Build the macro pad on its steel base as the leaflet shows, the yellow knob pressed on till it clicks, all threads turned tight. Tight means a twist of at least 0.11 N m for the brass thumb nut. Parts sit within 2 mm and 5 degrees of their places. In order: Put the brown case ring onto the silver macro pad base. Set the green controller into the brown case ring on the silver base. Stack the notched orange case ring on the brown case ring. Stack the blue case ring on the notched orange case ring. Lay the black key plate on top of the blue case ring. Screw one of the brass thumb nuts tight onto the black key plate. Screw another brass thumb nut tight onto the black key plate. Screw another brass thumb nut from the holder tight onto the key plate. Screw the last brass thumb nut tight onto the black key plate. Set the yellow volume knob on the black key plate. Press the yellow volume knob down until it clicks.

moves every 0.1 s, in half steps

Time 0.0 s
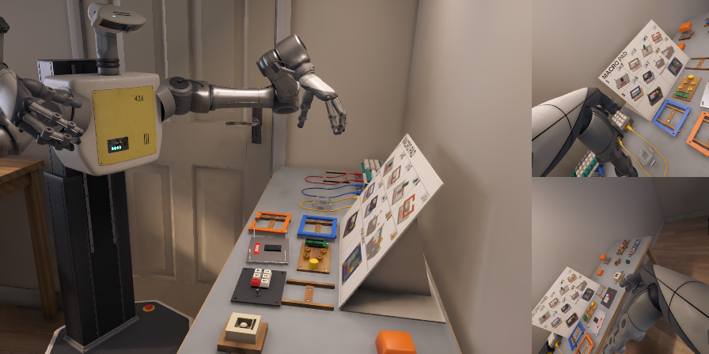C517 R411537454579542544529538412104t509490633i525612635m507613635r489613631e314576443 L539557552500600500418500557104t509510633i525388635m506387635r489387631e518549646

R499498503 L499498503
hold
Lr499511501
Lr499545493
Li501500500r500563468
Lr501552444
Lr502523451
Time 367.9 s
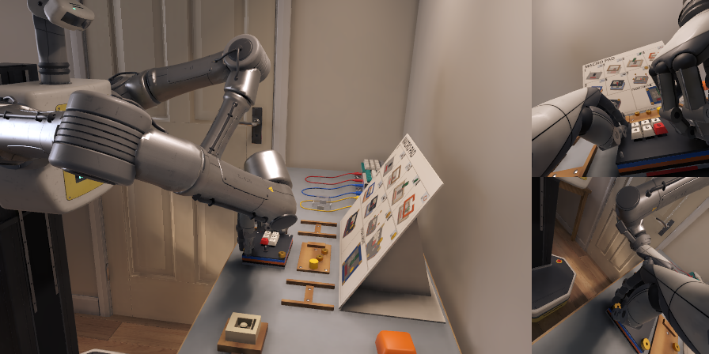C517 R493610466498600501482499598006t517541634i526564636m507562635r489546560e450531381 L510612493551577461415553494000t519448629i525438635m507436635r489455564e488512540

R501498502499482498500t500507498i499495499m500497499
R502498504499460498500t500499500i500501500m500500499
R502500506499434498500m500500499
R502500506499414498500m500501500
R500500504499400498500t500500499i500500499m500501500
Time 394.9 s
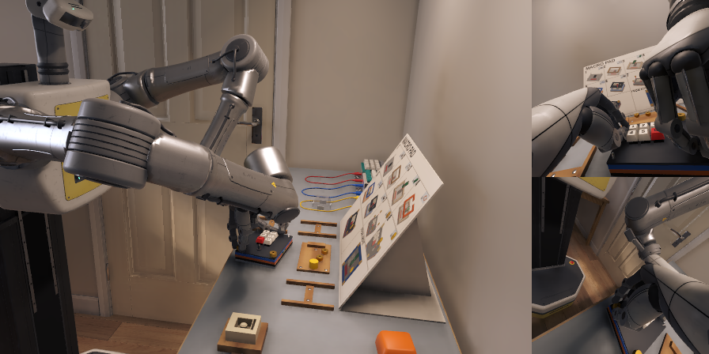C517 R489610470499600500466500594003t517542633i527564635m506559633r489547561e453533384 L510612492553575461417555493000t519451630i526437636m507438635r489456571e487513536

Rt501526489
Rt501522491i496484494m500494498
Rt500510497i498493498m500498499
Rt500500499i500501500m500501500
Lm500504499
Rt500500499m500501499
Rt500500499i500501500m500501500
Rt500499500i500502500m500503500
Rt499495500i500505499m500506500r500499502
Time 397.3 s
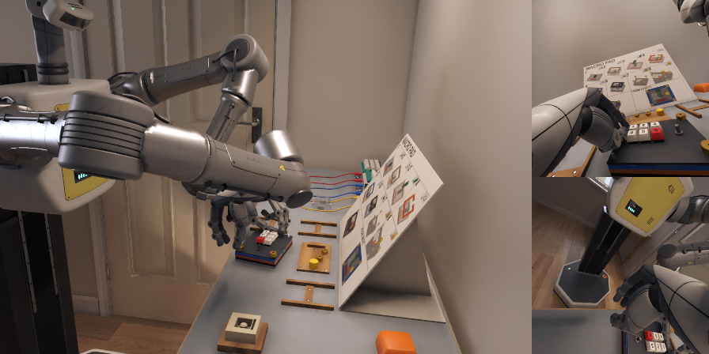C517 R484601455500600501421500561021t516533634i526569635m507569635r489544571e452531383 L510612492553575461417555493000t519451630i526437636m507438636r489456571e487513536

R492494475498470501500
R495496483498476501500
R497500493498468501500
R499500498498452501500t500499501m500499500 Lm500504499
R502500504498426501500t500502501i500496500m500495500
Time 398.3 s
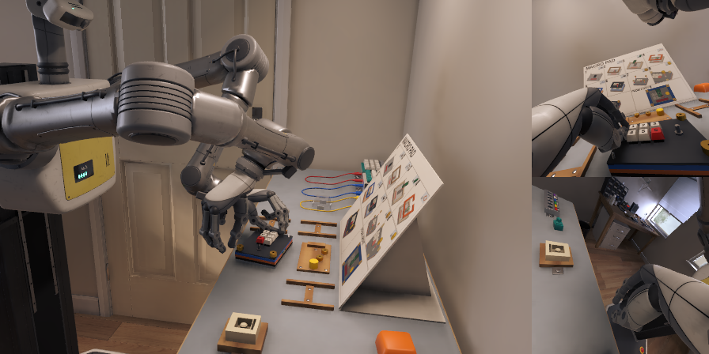C517 R482601452500600501422500437005t517541633i525563635m507562635r489544571e463523402 L510612492553575461417555493000t519451630i526437636m507438635r489456571e487513536

R501500502497380499500t500506498i499497499m500497499r500500499e504428552
R501498502497380499500t501512496i499494498m500494497r500500497
R501500502498380501500t500498501i500500501m500501501r500500501
R501500502500380500500t499500500i500499500m500499500r500500501e481460495 L501530502m499503500
R503500501500382500500t499492503i501502501m500504502r500500502
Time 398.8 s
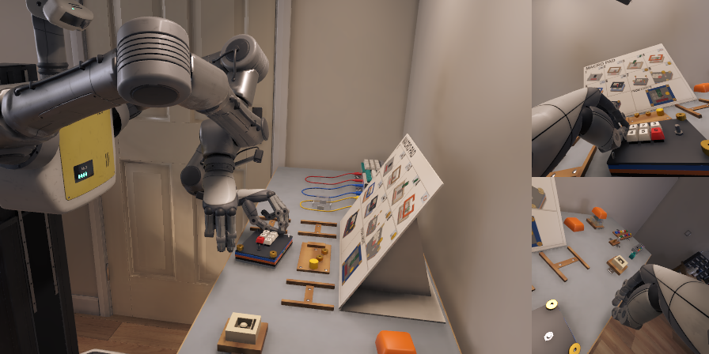C517 R482601452500600500516500401000t517543633i525560635m507560634r489544571e461509408 L510612492553575461417555493000t519451630i526437636m507438635r489456571e487513536

R501498502500384500500
R501498502500400500500e466486449
R501498502499422498500 Lt492547506i500497500m499500500
R504502505503452497500 L499518503
R510502509509472496500 L496502502i500498500m500499500
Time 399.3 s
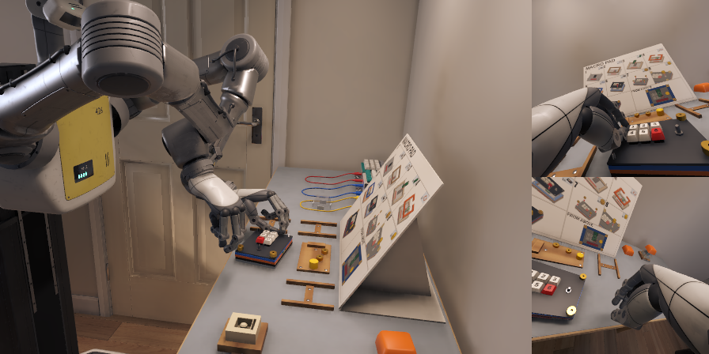C517 R483601453501600501576500435007t517539635i526562635m507562635r489544571e454505398 L510611492552576461416554493000t518452631i526435636m506438635r489456571e487512536

R516502513517480493500 L495486504m500498500
R517500515521478489500 L494474507t492545504i500499500m501497500
R516500517522474485500 L508474503501496508500t493541501i500497500m501495500
R518502518522472485500 L527482493501492513500
R523504519521472483500 L553492481501484519500t497522499
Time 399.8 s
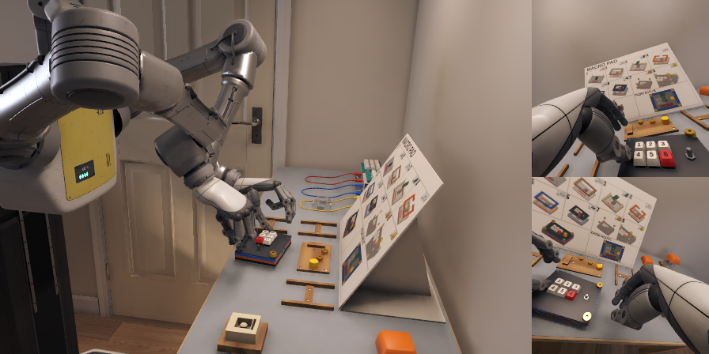C517 R489601457509598519588501453007t517539635i526562635m507562635r489544571e448508388 L514605492549579464413549490040t512488636i526432636m507432635r489456571e485503541

R525504518523472482500 L570498470503478524500t498510499
R523504519523474482500 L579502461504476526500t500501500
R524504516522474480500 L581502454502474527500t501491501
R521504515521474478500 L576498458503472524500t503484501e498504479
R520504518521474477500 L570494465503474523500t503479499e499510477
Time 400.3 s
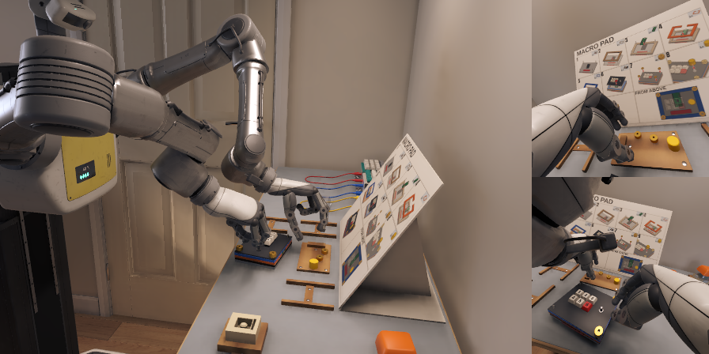C517 R495602463518590539597492476007t517539635i526562635m507562635r489544571e441515378 L533606483536590477409529472035t513483636i526432636m507432635r489456571e483500541

R519504520519476477500 L556494473503480518500t503482498
R519504520519478477500 L541496483501486513500t502488498
R516504517516482481500 L521498494500492506500
R511504511511488485500 L508498499
R505502507
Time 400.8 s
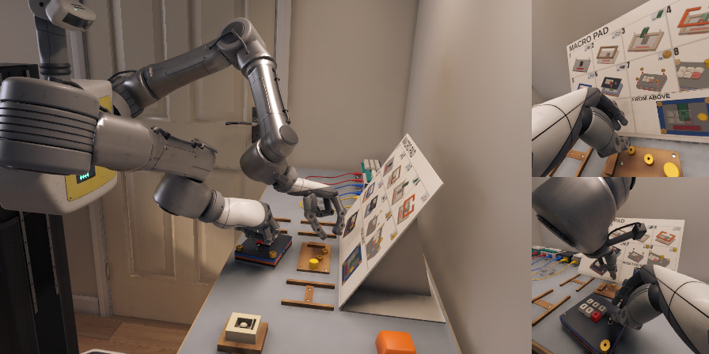C517 R500603467524581553597478490007t517539635i526562635m507562635r489544571e438525371 L540605480530593481410522464019t516467634i526432636m507432635r489456571e484502538

R500500504503498497500
L497498503
hold
hold
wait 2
R495498504
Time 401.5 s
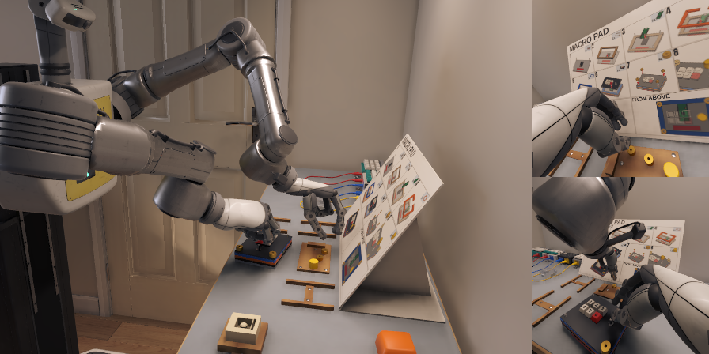C517 R500603467524581554597478490007t517539635i526562635m507562635r489544571e437527371 L540605480531593481409522464019t516467634i526432636m507432635r489456571e484502538

hold
hold
R498498501
hold
R498504501e502512499 L499500503501500502500
R500518500e498536490 L498502501506500509500
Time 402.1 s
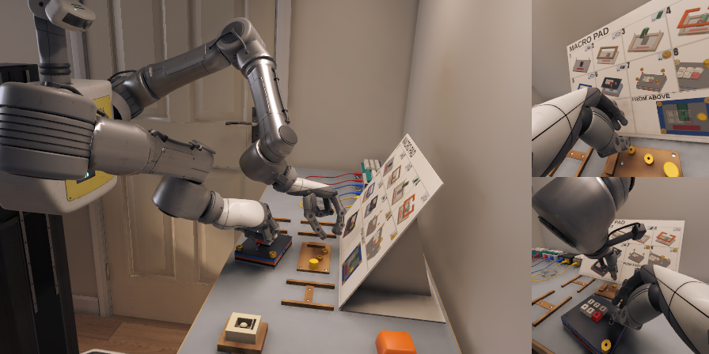C517 R499603467524581554597478490007t517539635i526562635m507562635r489544571e437527370 L540605480530593481409522464019t516467634i526432636m507432635r489456571e484502538

R499528498e498548490 L497506499510500515500
R499528498e495550489 L496510495515500522500
R500520500e497538493 L496510495518500527500
R498518501e498532494 L496512495518500529500
R499516503e498528494 L497512497516500528500
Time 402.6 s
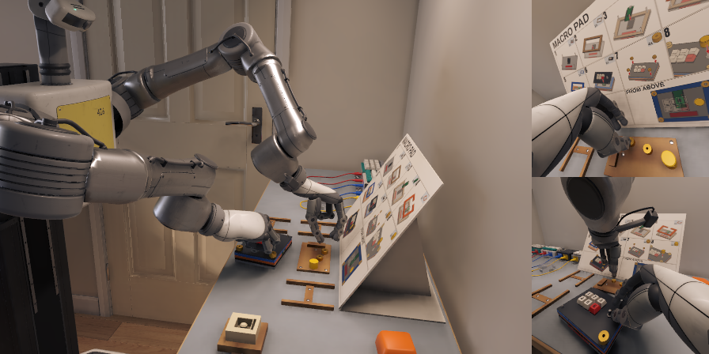C517 R500609466524581554597478490007t517539635i526562635m507562635r489544571e436537368 L539608479512599494407509465019t516467634i526432636m507432635r489456571e485506537

R499516503499500498500e498532496 L495512498512502523500
R498520501e499534498 L495512498506502515500
R501526502e499536498 L495518498e505520502
R503530501e499534498 L497524499501500502500e504518488
Rt499496501m500500501e503528501 L500526500e504518483
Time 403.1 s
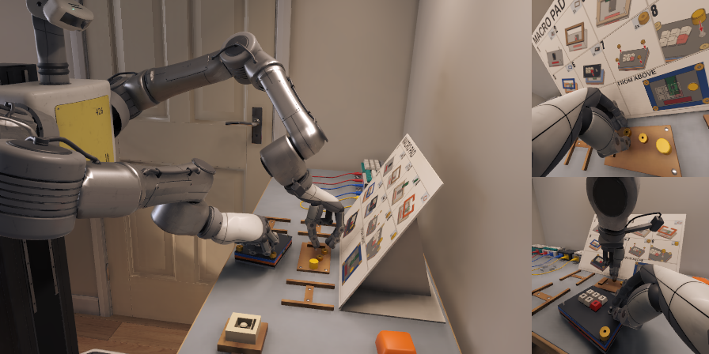C517 R499610466525580554597476490003t517542634i526562635m507562634r489544571e435542367 L537612478500600500406500466019t516467634i526432636m507432635r489456571e487511536

Rt499495501 L503524501e503516490
R503528501t499493501 L503514501e503514497
Rt499492502m499500502
Rt498492502m499502503
Rt499499500i499498499m499501501r500500499
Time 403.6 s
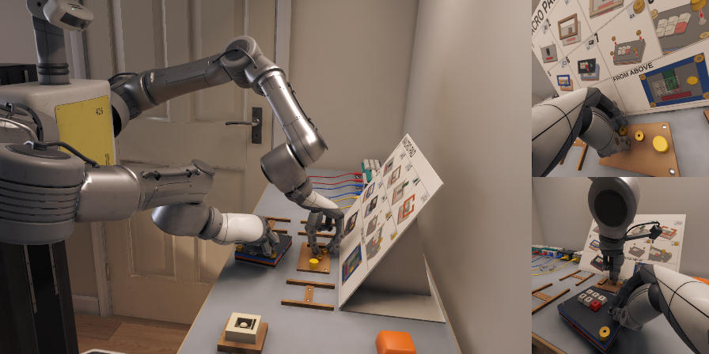C517 R500610466526580554596475490003t517542633i526562635m507562634r489544571e435543366 L537615478500600500406500466019t516467634i526432636m507432635r489456571e487514535

Rt500504499i499496499m499499500r500500497
Rt500509497i499494498m499497499
Rt500511496i499494498m499495499r500500497 L503500501
Rt500509497r500500497 L503500501
Rt500506498i499496499m499497500r500500497 L503500501
